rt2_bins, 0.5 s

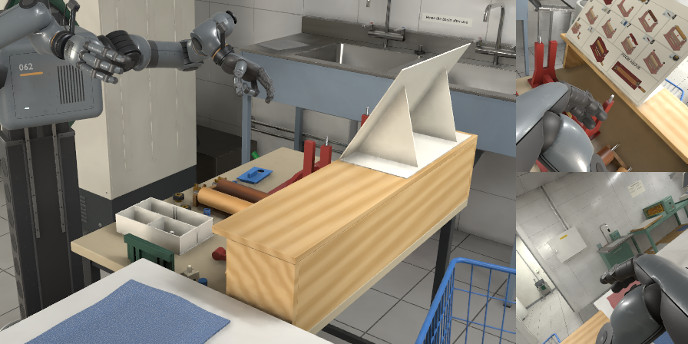R 533 42 488, 50 80 -34, 86 -49 14, 96, tips 17 -13 122, 29 106 123, 6 107 125, -18 107 121. L 436 450 339, 75 -24 -61, -13 -97 22, 72, tips 17 -2 124, 28 -90 125, 6 -91 125, -13 -40 67. Base. Camera 1942 -502 837, -78 50 -38, 53 85 2

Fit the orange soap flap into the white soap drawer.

0 128 128 128 128 128 128 0 128 128 128 128 128 128 128 128 128 128 128 128 173 107 65 147 138 64 162 128 116 128 127 139 128 128 139 128 128 128 128 128 128 128
